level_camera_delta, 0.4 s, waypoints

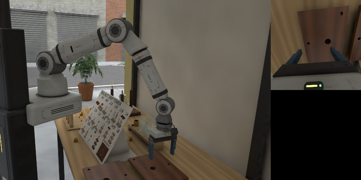R 134 492 898, -1 100 0, -91 -1 -42, 100. Base. Camera 1293, 1 22 98, 100 -3 0

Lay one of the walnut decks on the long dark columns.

R506524488499499500500 B500500500
